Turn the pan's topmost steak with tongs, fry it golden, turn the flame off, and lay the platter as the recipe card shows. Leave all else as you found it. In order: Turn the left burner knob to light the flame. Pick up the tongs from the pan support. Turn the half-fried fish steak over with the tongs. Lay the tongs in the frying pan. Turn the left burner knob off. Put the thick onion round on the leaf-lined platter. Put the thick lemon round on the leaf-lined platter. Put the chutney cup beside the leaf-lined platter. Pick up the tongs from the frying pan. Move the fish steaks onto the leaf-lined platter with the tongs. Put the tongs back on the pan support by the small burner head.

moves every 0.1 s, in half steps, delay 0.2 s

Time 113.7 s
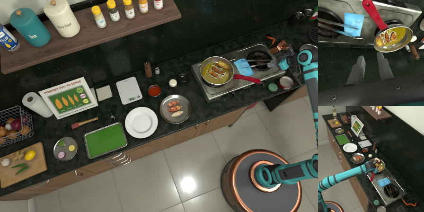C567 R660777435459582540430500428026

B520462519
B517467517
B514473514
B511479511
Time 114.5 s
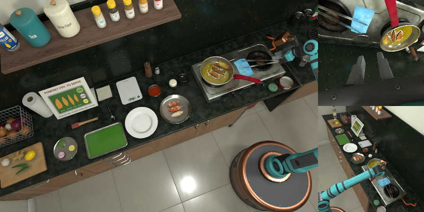C567 R669777448456582536437500423026

hold
hold
hold
R467524463507514505500
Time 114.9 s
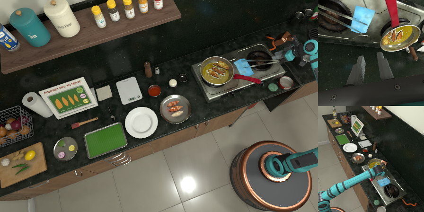C567 R669777448456582536437500422026

R432550429512526508500
R405568397517536511500
R400572391519540512500
R404572398519538512500
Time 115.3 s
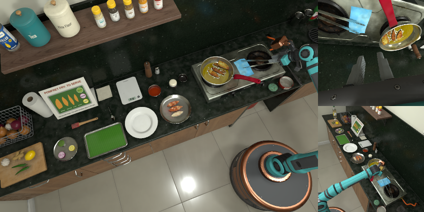C567 R662782442457579543430501428026

R408570402516536512500
R413570403516536512500
R415574405515534513500
R420582412516532512500
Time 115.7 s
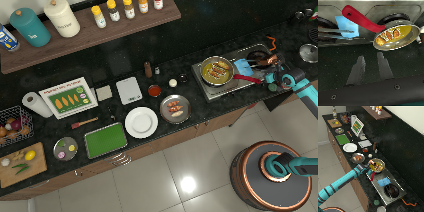C567 R647794426464572560416503446026

R429592421512528511500
R442602435509522509500
R458614451506516507500
R474624468505510504500
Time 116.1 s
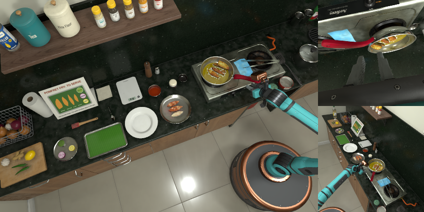C567 R634809412472564571407501463026

R487632483
R496636492
R499640496
R501620496
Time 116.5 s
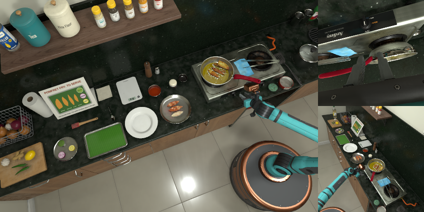C567 R629829407475561575405500468026

R501578496
hold
hold
hold
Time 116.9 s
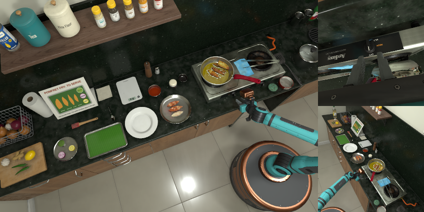C567 R629848407475561575405500468026

hold
R498518525
R494538549500498500500
R491554564500496500500
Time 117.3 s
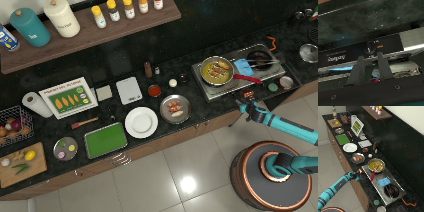C567 R629848407475561575405500468026

R489552562500496500500
R491542550
R490532539
R493520525
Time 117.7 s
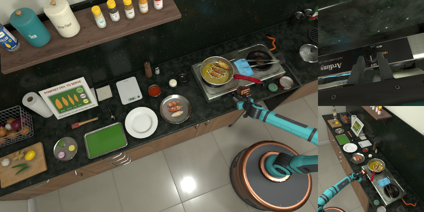C567 R627857416474562574406500466026

R496508511500500500481
R499500502
hold
hold
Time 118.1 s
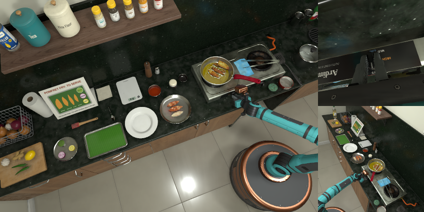C567 R626860421473562574406500466009

R503498499501500496500
R503498499511498481500
R504498499522496461500
R504498499530494447500
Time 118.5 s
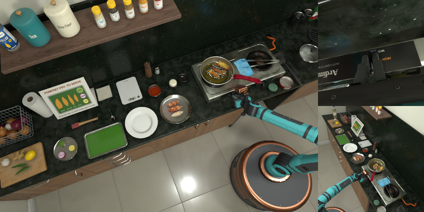C567 R626860421474562574406501466009

R504498500533492440500
R504496500533490440500
R504496500532488439500
R504496500528486438500
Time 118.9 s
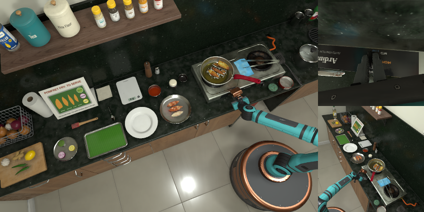C567 R626860421489554583412534466009

R506496500527484437500
R506496500524484436500
R506496501523482436500
R507496499519482436500
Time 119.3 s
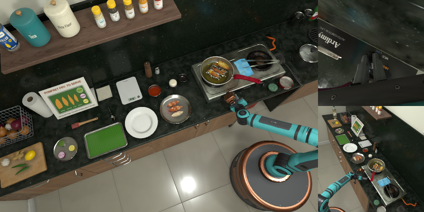C567 R626860421500541591433567470009

R505494498516484437500
R506494497512484438500
R507494497512486438500
R507494498510486436500
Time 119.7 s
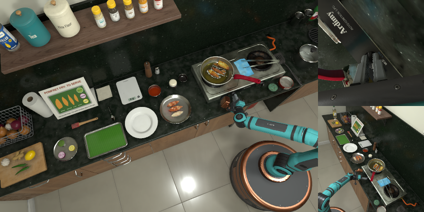C567 R627860421504529596464590474010

R507492496510488441500
R507492496506492456500
R505494497503496477513
hold
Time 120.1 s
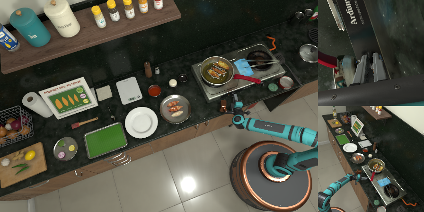C567 R627859421505521598499598479011

hold
hold
hold
hold
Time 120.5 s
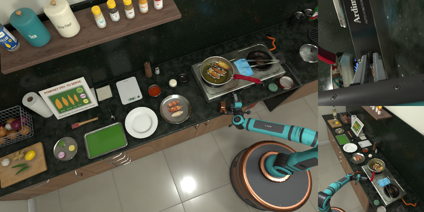C567 R627859421505520598505598480021

hold
hold
hold
R511494474497500512500
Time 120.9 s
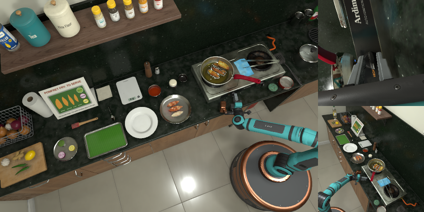C567 R627859421505520598506598480024

R516486448493502527500
R513462433490508547500
R501436438485514562500
R488414451482518574500
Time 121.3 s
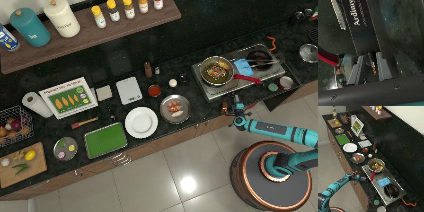C567 R629858416504522597497597478024

R485402462477520579526
R489394475472520576500
R494388491465518574500
R501384513456514569500
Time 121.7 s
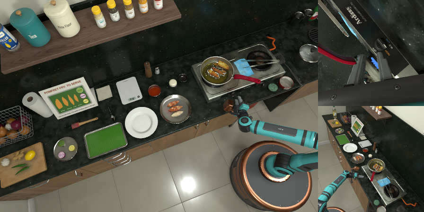C567 R627845408502534594456585470036

R509378528449510568500
R516376541445506565500
R521378548443502560500
R532388557449494554500
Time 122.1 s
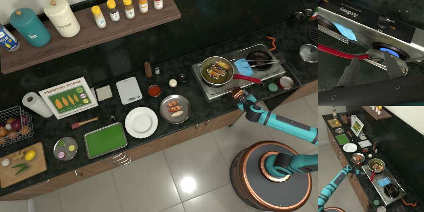C567 R627826411492556582425551458050

R544404564456488544500
R562426572466482533500
R575446576475476524500
R588470583483470515500
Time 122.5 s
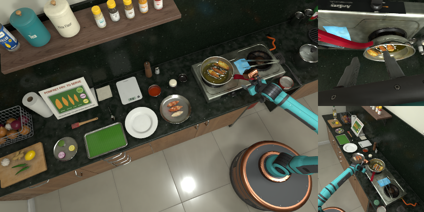C567 R633809421471573562417513446050

R598486586491464509500
R607498593496462502500
R615502596500458500500
R622504601500456497500
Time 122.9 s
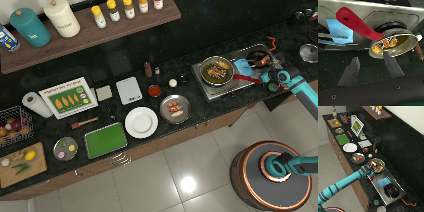C567 R647804435455575548427500432050

R627508603500454497500
R630508604499452498500
R631508604499452498500
R632508606499452498500
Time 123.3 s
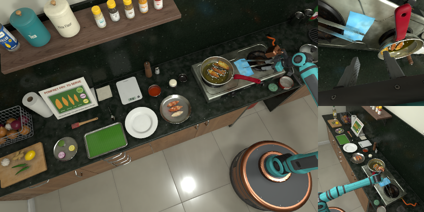C567 R667805452445576535447500415050

R633508606499454498500
R629512603499454498500
R620522595499456498500
R601540579499458498500
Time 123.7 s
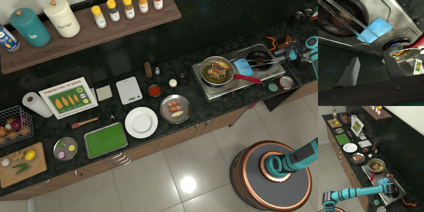C567 R689806470438576519471500404050

R574566557500462498500
R545594532498466498500
R519616513498472498500
R506610500498478498500
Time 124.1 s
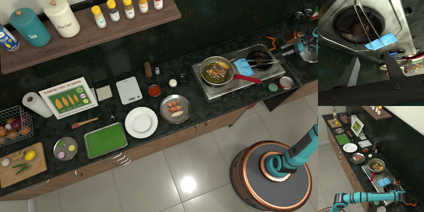C567 R706814483435576504495500400050

R500574496500486498500
hold
hold
hold
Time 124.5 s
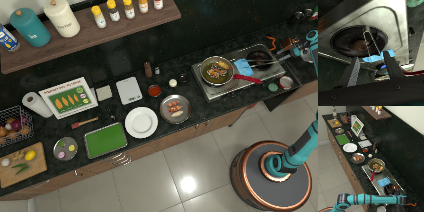C567 R707830484436576495507500400050

hold
hold
hold
R496498498
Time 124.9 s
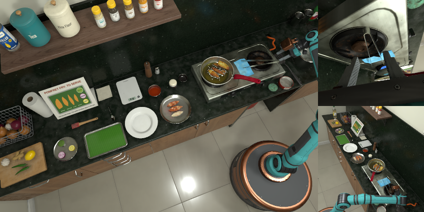C567 R707830483436577495507500400050

hold
hold
hold
R470512496
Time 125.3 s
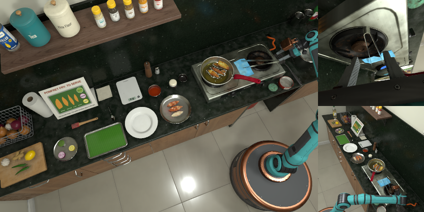C567 R707831484436577495507500400050

R440528492
R417542490
R415544488
R427542490
